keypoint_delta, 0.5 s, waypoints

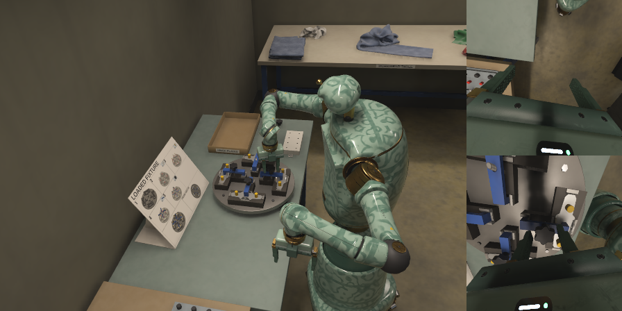R 65 1178 1421, 0 100 1, 99 0 12, 48. L 100 1081 826, 0 100 0, 94 0 -33, 110. Base. Camera 2126, -6 61 79, 100 9 0

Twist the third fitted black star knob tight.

R501500500543500444455500556 L500500500 B500500500
